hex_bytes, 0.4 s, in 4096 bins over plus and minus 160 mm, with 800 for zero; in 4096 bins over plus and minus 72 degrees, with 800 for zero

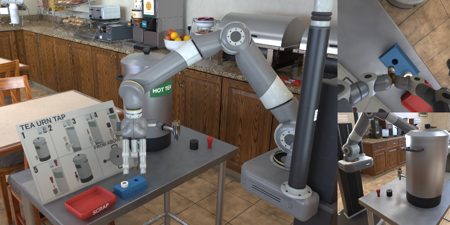R -124 643 1206, 1 100 -6, 4 -6 -100, 1, tips 0 -15 157, 30 100 175, 0 9 159, -30 99 175. Camera 759, 0 35 94, 100 0 0

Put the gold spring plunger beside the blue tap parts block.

7D28339048018017DBFFF800800800800800800800800800800800800
